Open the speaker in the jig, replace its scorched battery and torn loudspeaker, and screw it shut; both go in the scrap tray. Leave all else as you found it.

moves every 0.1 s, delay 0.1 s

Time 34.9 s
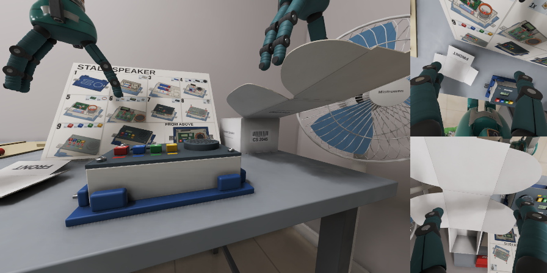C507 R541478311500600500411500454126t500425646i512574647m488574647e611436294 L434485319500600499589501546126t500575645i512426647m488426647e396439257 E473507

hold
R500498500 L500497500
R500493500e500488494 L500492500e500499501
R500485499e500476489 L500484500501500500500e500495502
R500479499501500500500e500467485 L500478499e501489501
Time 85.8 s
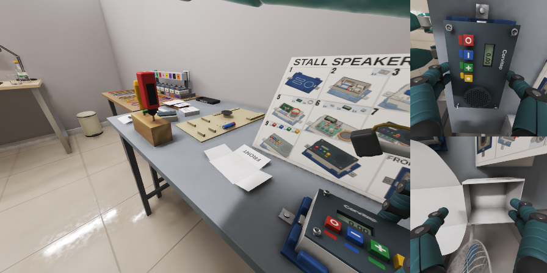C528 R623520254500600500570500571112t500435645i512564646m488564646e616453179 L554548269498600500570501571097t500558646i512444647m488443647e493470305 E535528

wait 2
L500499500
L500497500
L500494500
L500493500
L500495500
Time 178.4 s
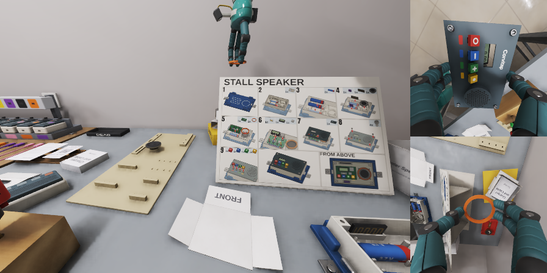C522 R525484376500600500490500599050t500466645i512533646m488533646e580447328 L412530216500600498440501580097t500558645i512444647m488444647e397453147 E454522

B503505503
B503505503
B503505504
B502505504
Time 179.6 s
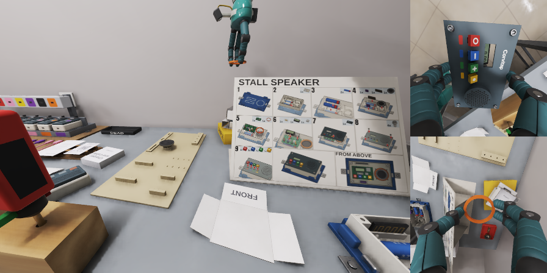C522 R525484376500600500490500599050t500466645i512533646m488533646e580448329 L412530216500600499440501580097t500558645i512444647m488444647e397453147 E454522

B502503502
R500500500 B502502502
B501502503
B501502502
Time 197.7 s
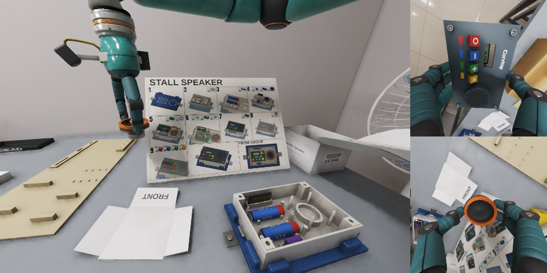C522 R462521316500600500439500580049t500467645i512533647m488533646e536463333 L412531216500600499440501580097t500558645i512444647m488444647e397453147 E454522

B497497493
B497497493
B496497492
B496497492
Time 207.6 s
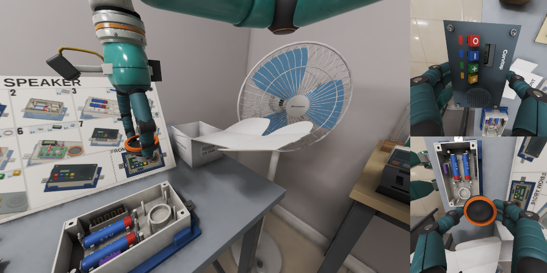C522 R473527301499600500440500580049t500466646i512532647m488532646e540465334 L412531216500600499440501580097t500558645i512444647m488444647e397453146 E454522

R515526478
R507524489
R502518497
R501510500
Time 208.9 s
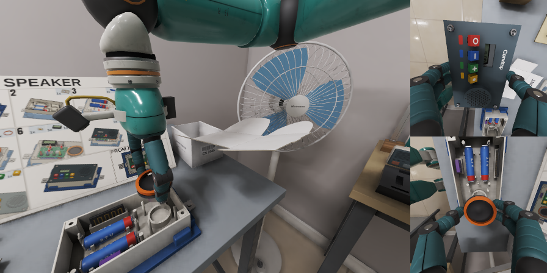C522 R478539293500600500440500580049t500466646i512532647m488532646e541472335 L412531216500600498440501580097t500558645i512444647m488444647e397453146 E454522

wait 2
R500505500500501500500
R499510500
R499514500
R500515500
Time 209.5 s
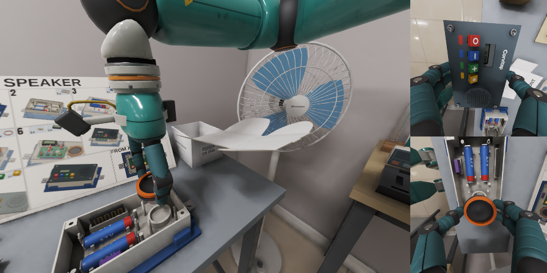C522 R478541293500600500441500581049t500466646i512532647m488532646e541474335 L412531216500600498440501580097t500558645i512444647m488444647e397453146 E454522

R501517500
R500517500
R500514500
R500511500
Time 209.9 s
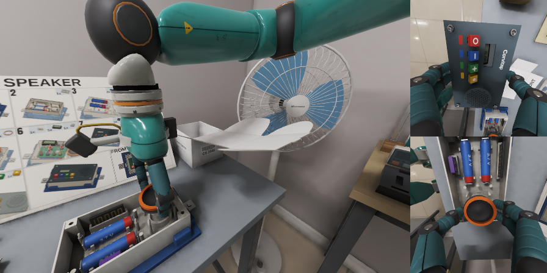C522 R478547293500600500441500580049t500466646i512532647m488532646e541478334 L412531216500600498440501580097t500558645i512444647m488444647e397453146 E454522

R500508500
R500506501e498500500
R500503500e499498500
hold
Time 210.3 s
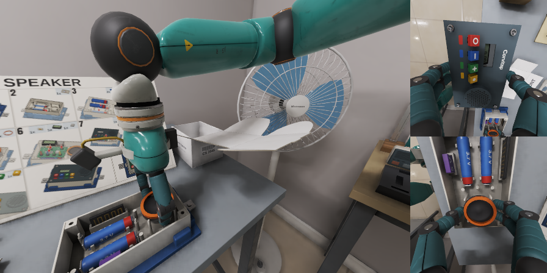C522 R478551293500600500441500580049t500466646i512532647m488532646e540479334 L412530216500600499440501580097t500558645i512444647m488444647e397453146 E454522

hold
Lt500452494i500533497m500534498
hold
Rt500513497i500491498m500490498
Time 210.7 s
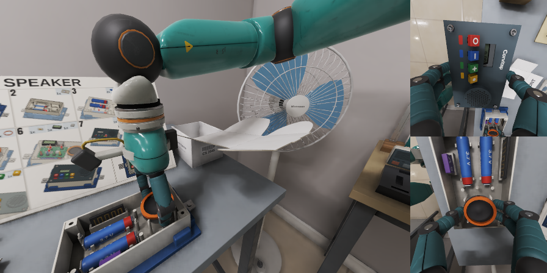C522 R478551293500600500441500580049t500466646i512532647m488532646e540479334 L412531216500600499440501580097t500558645i512444647m488444647e397453146 E454522

Rt500505499i500497499m500497499
Rt500499500i500501500m500501500
Rt500498500i500502500m500502500
Rt500497500i500502500m500502500
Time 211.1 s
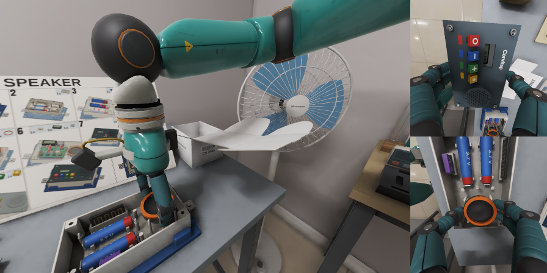C522 R478551293500600500441500580051t500465646i512534647m488534646e540479334 L412531216500600498440501580097t500558646i512444646m488444647e397453146 E454522

hold
Rt500499500
R500495501i500502500
R500488500
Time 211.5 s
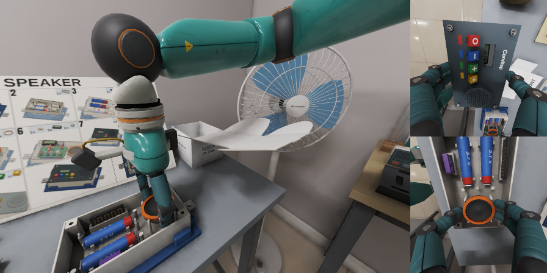C522 R478551293500600500441500580055t500463646i512534647m488535646e540479334 L412531216500600499440501580097t500558646i512444646m488444647e397453146 E454522

R500480500
R500477500
R500480500
R500486499
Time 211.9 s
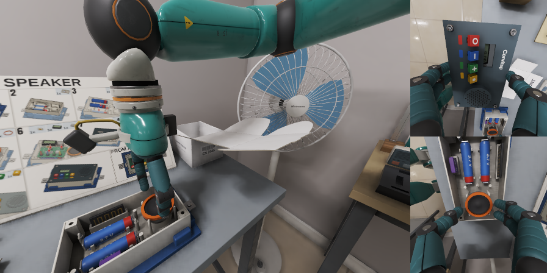C522 R478544293500600500441500581056t500463646i512536647m488535646e541475334 L412531216500600499440501580097t500558646i512444646m488444647e397453146 E454522

R500492500
R500497500
Rm500501501
hold
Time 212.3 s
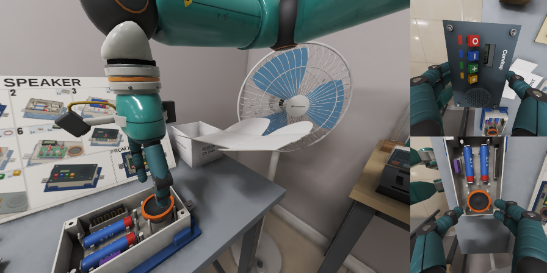C522 R478540293500600500441500580056t500463646i512536647m488536646e541473335 L412531216500600498440501580097t500558646i512444646m488444647e397453146 E454522

R500499500t500496500i500504500m500504500
R500490500t500488500i500513500m500512500
R500479500t500480500i500520500m500520500
R500464500t500478500i500524500m500524500
R501453502t500483500
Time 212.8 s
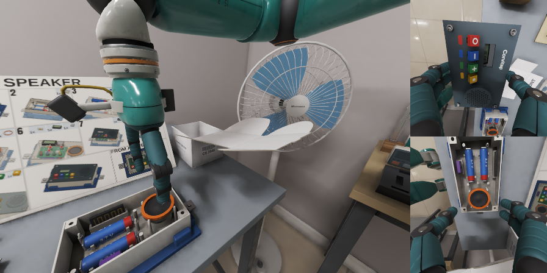C522 R478534293500600500441500581086t500448646i512551647m488551647e541471335 L412531216500600499440501580097t500558646i512444646m488444647e397453146 E454522

R507454513
R514463528
R521479543
R526492552e547491500 L501499501
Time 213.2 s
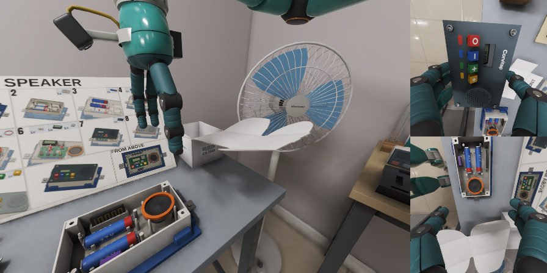C522 R482517302500600500441500581111t500435646i512564647m488564647e548461335 L412531216500600499440501580097t500558646i512444646m488444647e397453147 E454522

R528500557e547493497 L506499506
R528500557500501500500 L512499512
R526500553 L520500520
R523501546 L526501526
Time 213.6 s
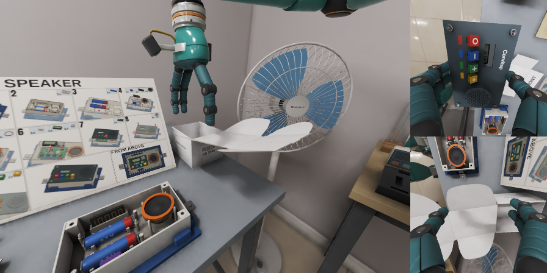C522 R494516326500600500442500581112t500435646i512564647m488564647e567458334 L415531220500600499440501580097t500558646i512444646m488444647e396454150 E454522

R517500535 L530499531
R512500523501500500500 L532499534
R506500512 L534500535
R502500504 L535499534e502502553
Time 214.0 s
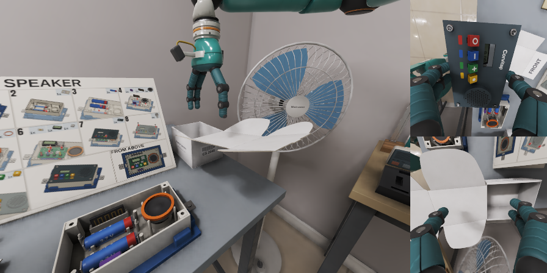C522 R500516339500600500442500581112t500435646i512564647m488564647e575458332 L429531233500600498441501580097t500558646i512444646m488444647e393457168 E454522

L534499534e506500552
L534500534e510502551
L534499535e514503549
L535499535500501499500e517503548
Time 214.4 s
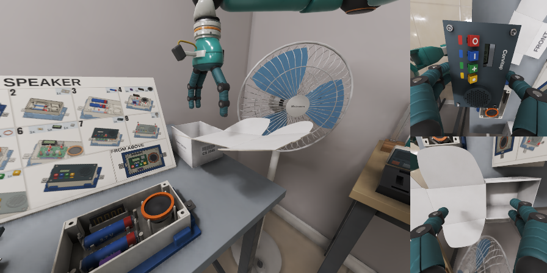C522 R500516339500600500442500581112t500435646i512564647m488564647e575458332 L443531248499600498441501580097t500558646i512444646m488444647e395458191 E454522

L535500534
L534500534
L534499535
L533500533
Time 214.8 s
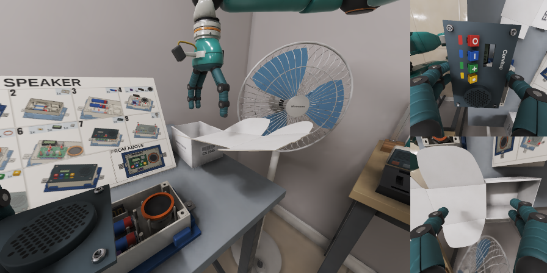C522 R500516339500600500442500581112t500435646i512564647m488564647e575458332 L458531263500600498441502581097t500558646i512444646m488444647e404459211 E454522

L527508527
L519516520
L510519511
L503516503
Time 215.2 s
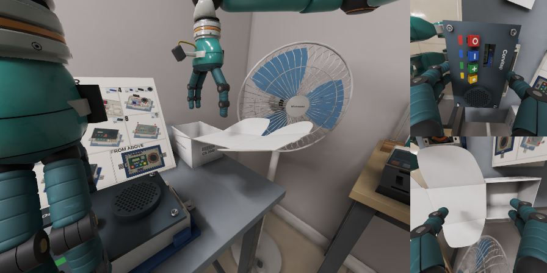C522 R500516339500600500442500581112t500435646i512564647m488564647e575458332 L468535274500600498441501581097t500558646i512444646m488444647e414462225 E454522

L500509500
L500503499
hold
hold
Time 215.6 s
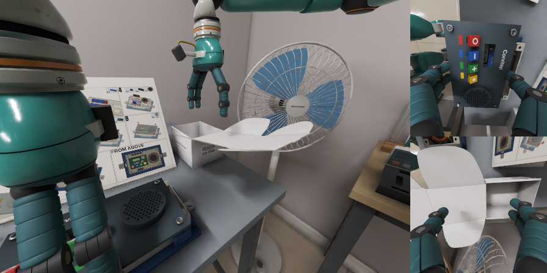C522 R500516339500600500442500581112t500435646i512564647m488564647e575458332 L469539274500600498441501581097t500558646i512444646m488444647e415465226 E454522

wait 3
L500499500
hold
hold
L498499506
L496499514
L495499523501500499500
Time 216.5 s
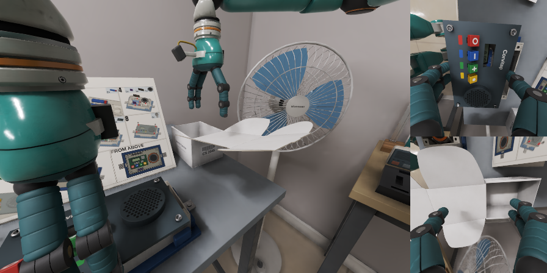C522 R500516339500600500442500581112t500435646i512564647m488564647e575458332 L468539276500600498441501581097t500558646i512444646m488444647e415465226 E454522

L494500528
L493502528
L494504525
L496508515501500500500
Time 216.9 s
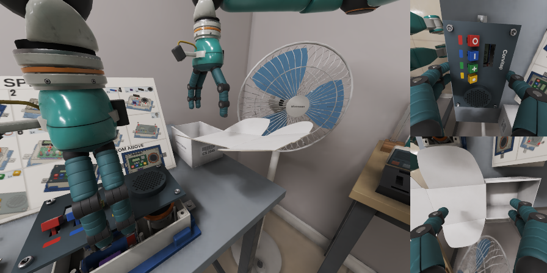C522 R500516339500600500442500581112t500435646i512564647m488564647e575458332 L465539287501600499441501581097t500558646i512444646m488444647e419467230 E454522

L498511506
L500510501
L501507500
L501505499
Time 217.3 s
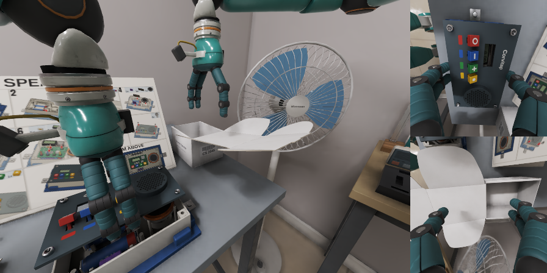C522 R500516339500600500442500581112t500435646i512564647m488564647e575458332 L465543290501600500441501581097t500558646i512444646m488444647e421470232 E454522

L500503499
L500503498
L501503498
L502503497
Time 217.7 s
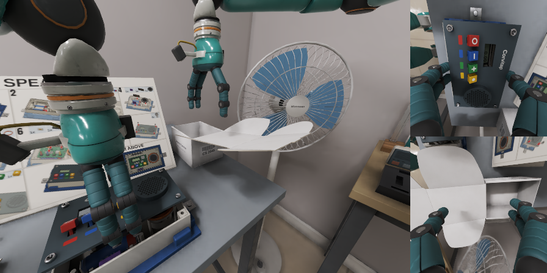C522 R500516339500600500442500581112t500435646i512564647m488564647e575458332 L465545289501600500441501581097t500558646i512444646m488444647e420471231 E454522

L503503496
L503503496
L503503496
L503502496
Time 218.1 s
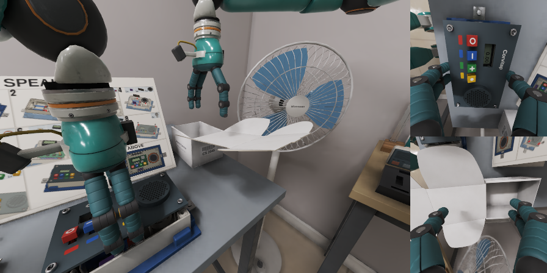C522 R500516339500600500442500581112t500435646i512564647m488564647e575458332 L466547288501600500441501581097t500558646i512444646m488444647e420471231 E454522

L502502497
hold
hold
hold
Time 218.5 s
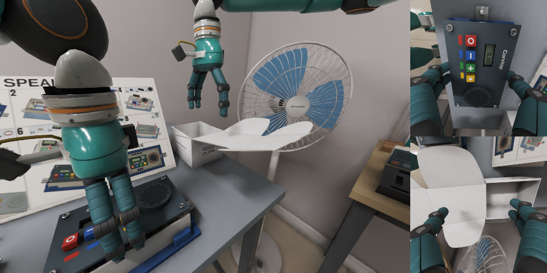C522 R500516339500600500442500581112t500435646i512564647m488564647e575458332 L467547287501600500441501581097t500558646i512444646m488444647e420472231 E454522

L500501500
L500502500
L500502500
L500502500
hold
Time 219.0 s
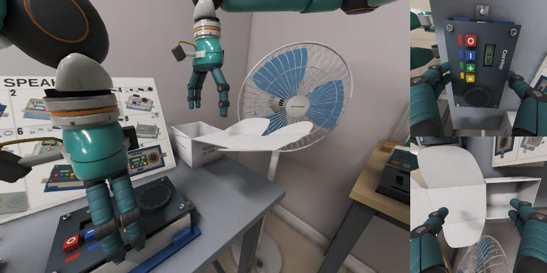C522 R500516339500600500442500581112t500435646i512564647m488564647e575458332 L467548287501600500441501581097t500558646i512444646m488444647e420472231 E454522

L500502500
L500502500
L500503500
L500503500
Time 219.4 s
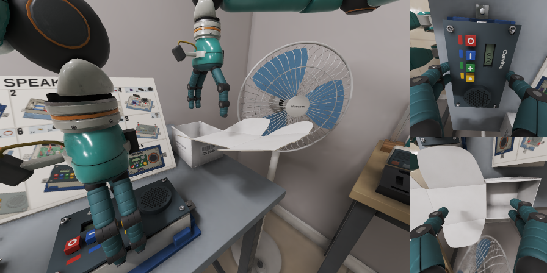C522 R500516339500600500442500581112t500435646i512564647m488564647e575458332 L467549287501600500441501581097t500558646i512444646m488443647e420473231 E454522

L500504499
hold
hold
hold
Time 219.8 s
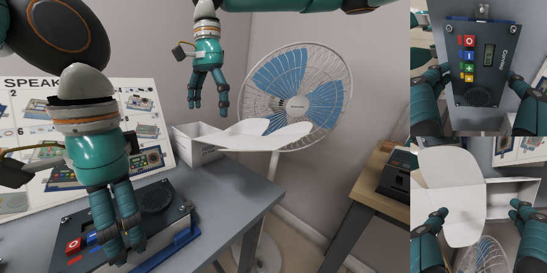C522 R500516339500600500442500581112t500435646i512564647m488564647e575458332 L467550287500600501441500581097t500558646i512444646m488444647e420473231 E454522

hold
L500503500
L500501500
L501499500500500501500
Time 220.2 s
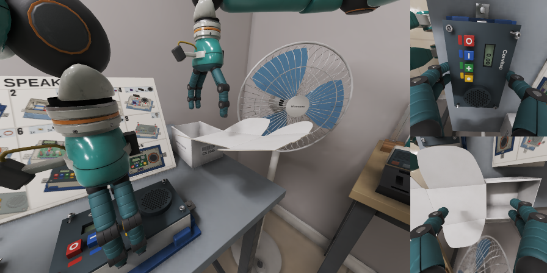C522 R500516339500600500442500581112t500435646i512564647m488564647e575458332 L467550287501600500441500581097t500558646i512443646m488443647e420473231 E454522

L501497500500500502500
L501497500501500503500
L500497500501500503500
hold
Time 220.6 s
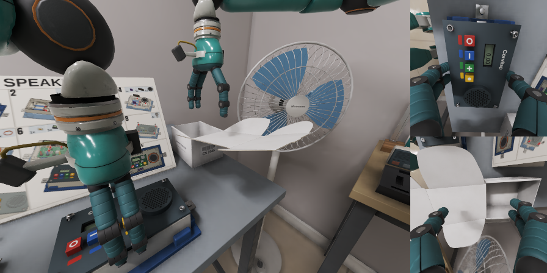C522 R500516339500600500442500581112t500435646i512564647m488564647e575458332 L467549287498600501441498581097t500558646i512444646m488443647e421472232 E454522

L500498500501500502500
hold
hold
L500498499
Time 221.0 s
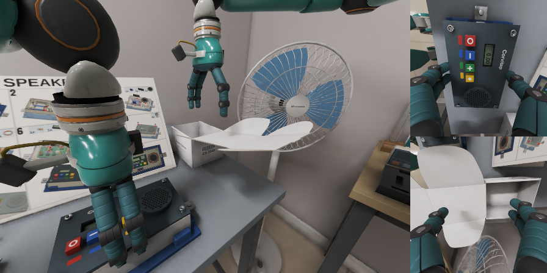C522 R500516339500600500442500581112t500435646i512564647m488564647e575457332 L467549287496600502441496581097t500558646i512443646m488443647e421472232 E454522

hold
hold
hold
hold
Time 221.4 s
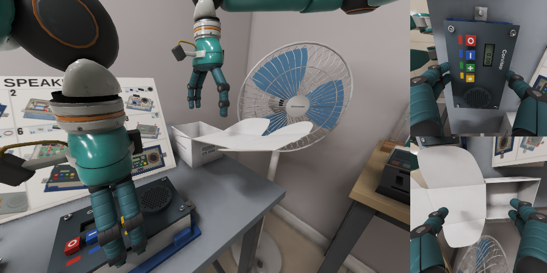C522 R500516339500600500442500581112t500435646i512564647m488564647e575458332 L467549287495600502441496581097t500558646i512443646m488443647e421471232 E454522

L501500499t500454494i500535498
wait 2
L501500500499500500500
L500500500498500500500
L500500500498500499500
hold
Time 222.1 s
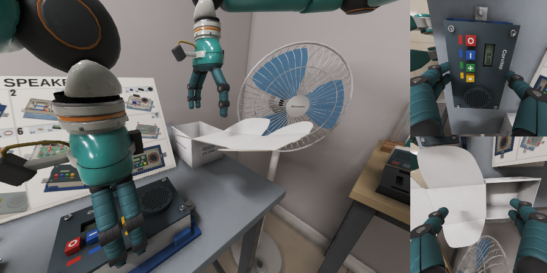C522 R500516339500600500442500581112t500435646i512564647m488564647e575458332 L467549287495600501441497581097t500558646i512444646m488443647e422471232 E454522

L500501499499500498500
L500501499498500498500
L500501500498500497500
L500501500499500497500
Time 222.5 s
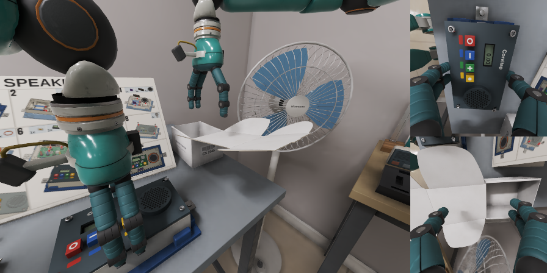C522 R500516339500600500442500581112t500435646i512564647m488564647e575458332 L467549287497600500441499581097t500558646i512444646m488444647e421472232 E454522

L500502500
L500502501500500499500
L500503501500500499500
hold
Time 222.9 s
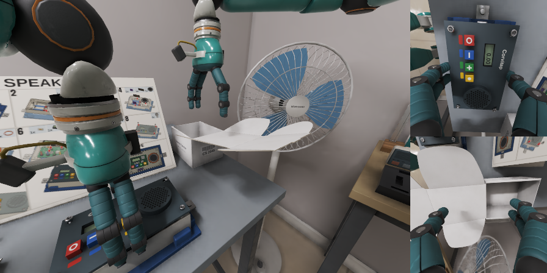C522 R500516339500600500442500581112t500435646i512564647m488564647e575458332 L467549287500600499441500581097t500558646i512444646m488443647e421473232 E454522

hold
L499501500501500500500
L499499499503500500500
L499499499504500500500
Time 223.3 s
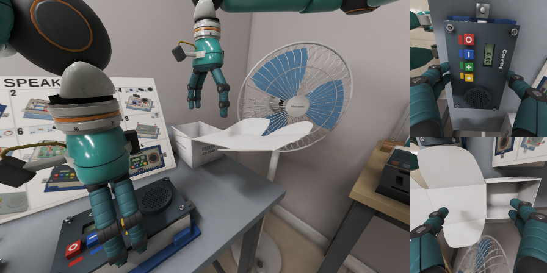C522 R500516339500600500442500581112t500435646i512564647m488564647e575458332 L467549287501600500441501581097t500558646i512444646m488443647e420473231 E454522

L500498500503500500500
L500498500502500500500
L500499500502500500500
hold
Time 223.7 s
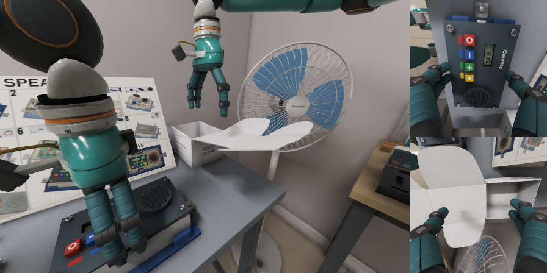C522 R500516339500600500442500581112t500435646i512564647m488564647e575458332 L467549287501600504441497581097t500558646i512444646m488443647e418473230 E454522

hold
hold
hold
hold
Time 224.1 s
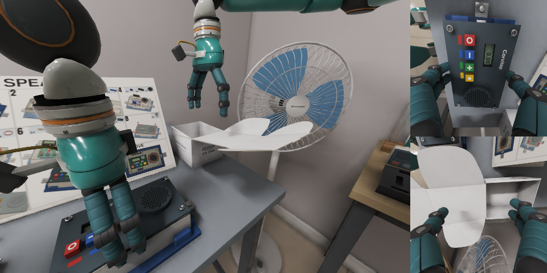C522 R500516339500600500442500581112t500435646i512564647m488564647e575458332 L467549287501600505441497581097t500558646i512443646m488443647e418473230 E454522

hold
hold
hold
hold
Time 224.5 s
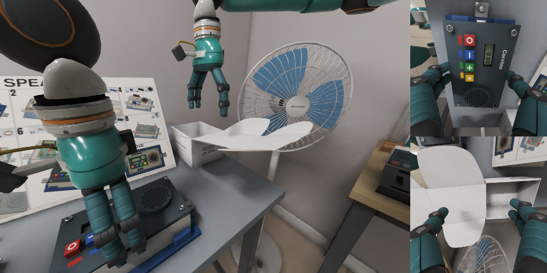C522 R500516339500600500442500581112t500435646i512564647m488564647e575458332 L467549287501600505441497581097t500558646i512443646m488443647e418473230 E454522

hold
hold
hold
hold
